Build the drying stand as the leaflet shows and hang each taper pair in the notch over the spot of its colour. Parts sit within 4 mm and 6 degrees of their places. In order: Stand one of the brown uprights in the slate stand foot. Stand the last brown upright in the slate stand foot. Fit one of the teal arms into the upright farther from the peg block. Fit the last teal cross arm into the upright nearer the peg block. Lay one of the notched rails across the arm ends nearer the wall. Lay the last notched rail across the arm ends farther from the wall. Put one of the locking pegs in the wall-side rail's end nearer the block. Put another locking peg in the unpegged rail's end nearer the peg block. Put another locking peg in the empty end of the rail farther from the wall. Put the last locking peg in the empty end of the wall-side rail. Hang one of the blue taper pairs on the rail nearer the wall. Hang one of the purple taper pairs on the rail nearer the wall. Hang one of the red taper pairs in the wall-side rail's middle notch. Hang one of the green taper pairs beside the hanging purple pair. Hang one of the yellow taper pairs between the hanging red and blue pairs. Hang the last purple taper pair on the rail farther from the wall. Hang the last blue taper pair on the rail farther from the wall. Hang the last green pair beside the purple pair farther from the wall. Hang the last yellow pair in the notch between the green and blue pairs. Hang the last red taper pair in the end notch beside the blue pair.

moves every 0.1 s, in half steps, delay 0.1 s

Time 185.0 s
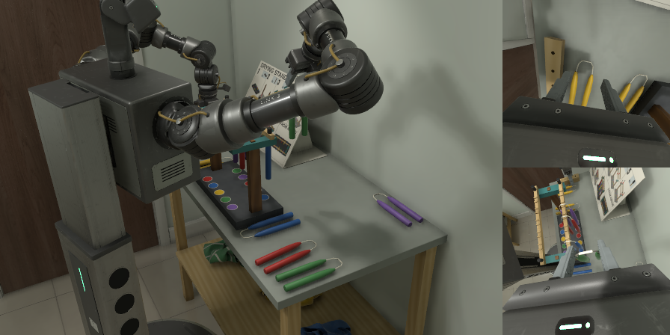C528 R519614595472577557590500544042e539578493 L449703708500600499543500410058e395604706

R412436597 L498520499e501516502
R407446601 L500510500e497510503
R403460602 L500504500e502500499
R401476603 Le500502500
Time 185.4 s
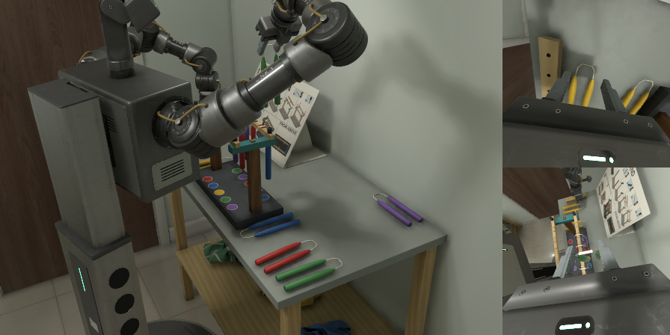C528 R500599616472578557590500544042e534562516 L449708708500600499544499410058e396607706

R401496601
R407514593
R431528569
R458536542
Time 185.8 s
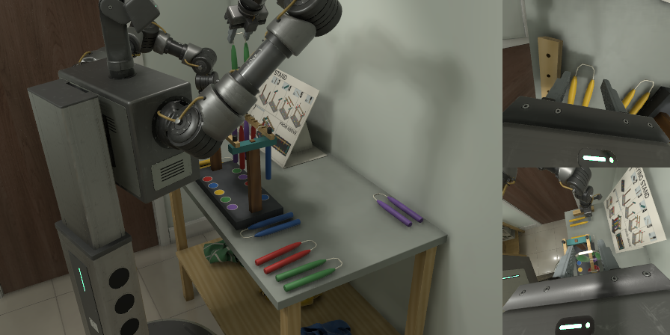C528 R479598638472578556590500545042e525555541 L449708708500600499544499410058e396607706

R482536518
R497530503
R501522498
R500514500
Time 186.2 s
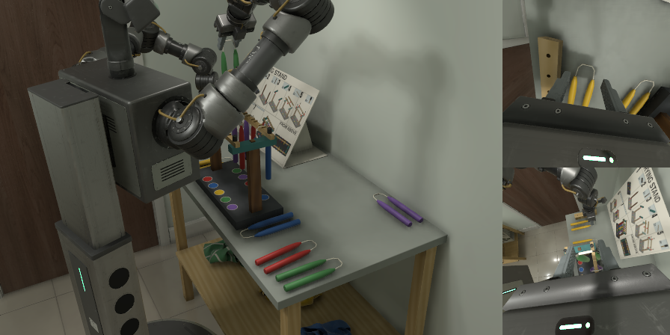C528 R473605645472577557590500544042e524557550 L449708708500600499544499410058e396607706

R500506500
R500502500
hold
hold
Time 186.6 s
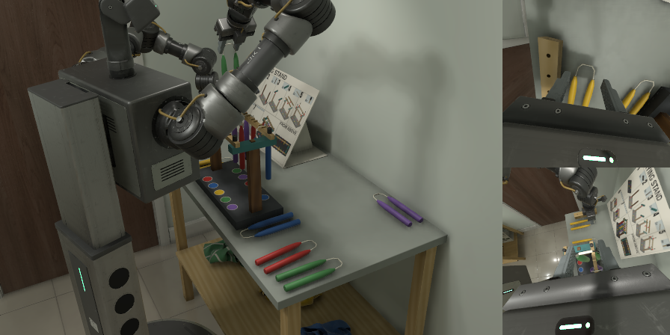C528 R473607645472577557590500544042e525558550 L449708708500600499544499410058e396607706

hold
hold
R500502500502502499500
R502508499
